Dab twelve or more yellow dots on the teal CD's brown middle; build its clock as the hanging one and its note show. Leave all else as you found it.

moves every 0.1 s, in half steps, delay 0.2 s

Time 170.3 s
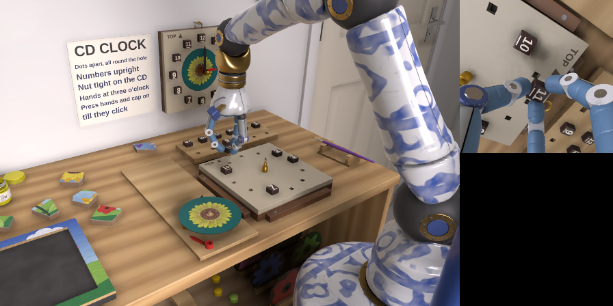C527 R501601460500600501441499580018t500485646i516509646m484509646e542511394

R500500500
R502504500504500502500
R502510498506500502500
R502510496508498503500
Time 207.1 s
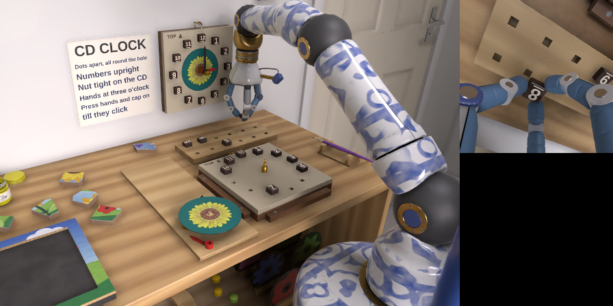C527 R511599509499600500419499441021t500481646i516509646m484509645e541533433

R502496382
R501496380
R503496380
R503496380
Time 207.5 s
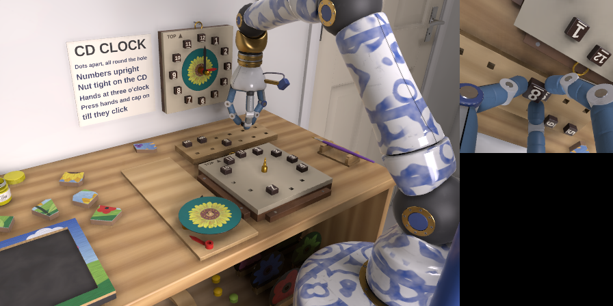C527 R511597486499600500419499441021t500482645i516509645m484509646e546516413

R500496382
R500496382
R500496384498498498500
R500496388
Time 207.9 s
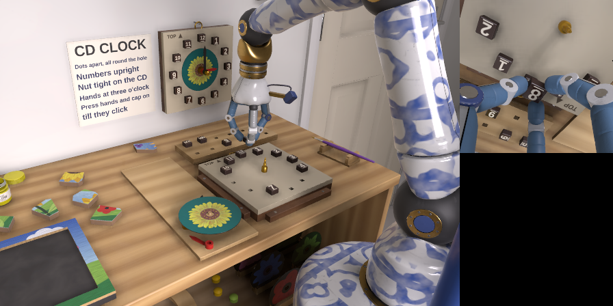C527 R511596461499600501419499441021t500482645i516509645m484509646e555506397

R501500402
R502506416
R500516440
R500526472
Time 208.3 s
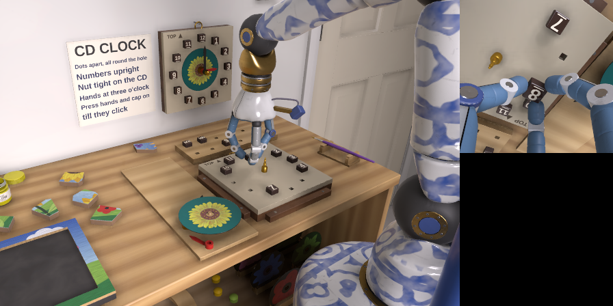C527 R512596438499600501420500440021t500482645i516509645m484509646e567502386

R498526494
hold
Rt500501500m505499498
hold
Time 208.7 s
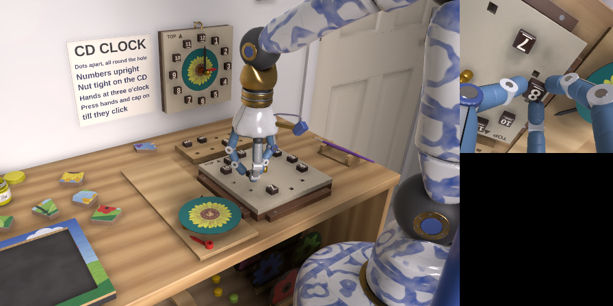C527 R512600430500600500420500440021t500482645i516509645m484509646e569501384

R500500500
R500502500
R500508500500500502500
R500510500
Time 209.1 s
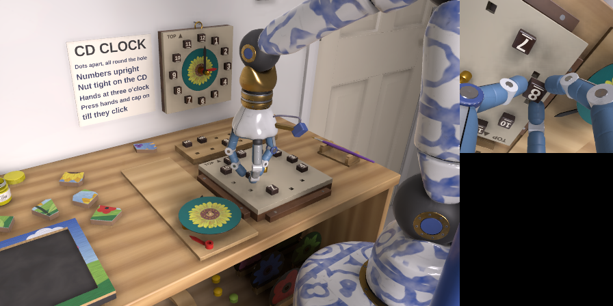C527 R512601430500600500420500441021t500481646i516509645m484509646e569502385

R500510500500500502500
R498512500502498502500m504499498
R500512500
R500512500
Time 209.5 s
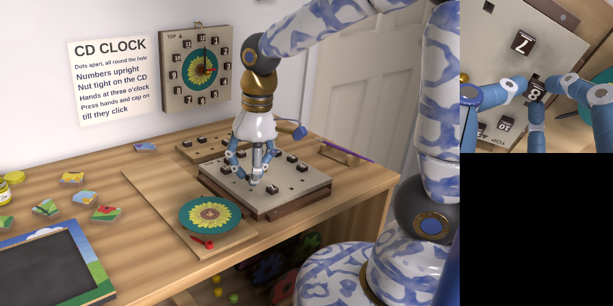C527 R511603430499600500420499440021t500481646i516509645m484509646e568502385

R500510500500500502500
R500510500t500502499
R500510500
R500512500
